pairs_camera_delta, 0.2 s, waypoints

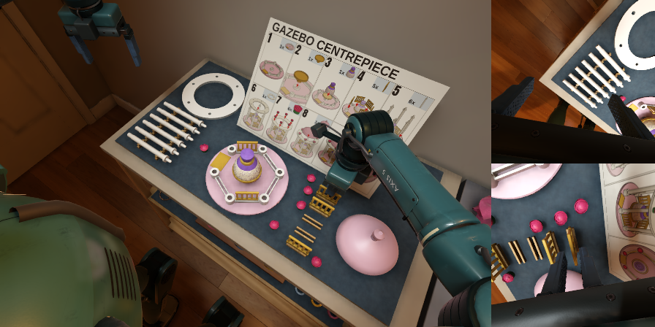R 205 53 632, 0 53 85, 57 -70 44, 20. L -317 -250 646, 0 53 85, 100 7 -5, 110. Base. Camera 647, 0 -53 -85

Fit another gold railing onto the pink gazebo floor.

R: position x=-1 y=+7 z=+12 rotation rx=+0.0 ry=+0.3 rz=+0.4 | base forward=+0 left=+0 turn_left=+0.0
